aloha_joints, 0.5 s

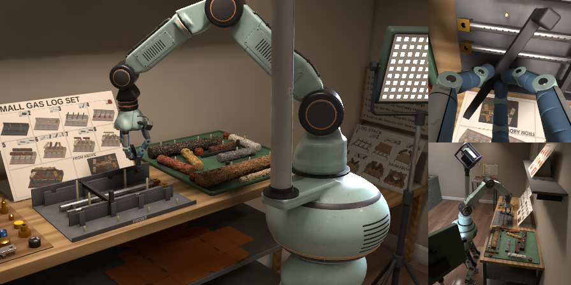R joints -39 37 90 -9 53 -21, 429 324 128, 0 -10 -99, 40 91 -9, 8, tips 0 -16 147, 7 7 144, -8 7 145. Torso joints 317. Base. Camera -848 1095 636, 73 -62 -30, -64 -77 3
[-0.682, 0.649, 1.569, -0.162, 0.933, -0.374, 0.06, 0.000, -0.016, 0.147, 0.007, 0.007, 0.144, -0.008, 0.007, 0.145, 0.317, 0.000, 0.000, 0.000]

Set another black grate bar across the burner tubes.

[-0.775, 0.758, 1.510, -0.162, 0.910, -0.696, 0.00, 0.001, 0.000, 0.139, 0.006, -0.004, 0.141, -0.008, -0.003, 0.142, 0.317, 0.000, 0.000, 0.000]
